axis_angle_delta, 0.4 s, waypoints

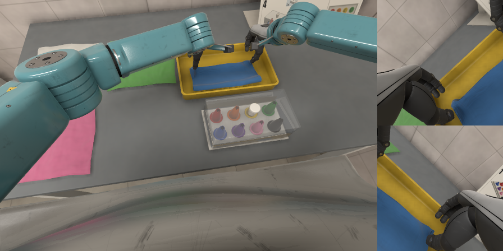R 569 -297 71, 4 0 -100, 100 -1 4, 37, tips 15 21 124, 21 73 126, 4 73 126. L 571 -96 71, 4 -1 -100, -100 1 -4, 38, tips 14 -20 125, 21 -73 126, 4 -73 125. Base. Head -9 66. Camera 118 -9 547, 40 -6 -91, -15 -99 0

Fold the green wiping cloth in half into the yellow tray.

right position: 0.0 0.2 0.6; rotation: 0.38 0.90 0.21 0.2; gripper: 3.8; thumb: 0.0 0.0 0.0; index: 0.0 0.0 0.0; middle: 0.0 0.0 0.0
left position: -0.1 0.2 0.7; rotation: 0.70 0.69 -0.18 0.1; gripper: 3.8; thumb: 0.0 0.0 0.0; index: 0.0 0.0 0.0; middle: 0.0 0.0 0.0
base: 0.0 0.0 0.0
head: -0.1 0.0
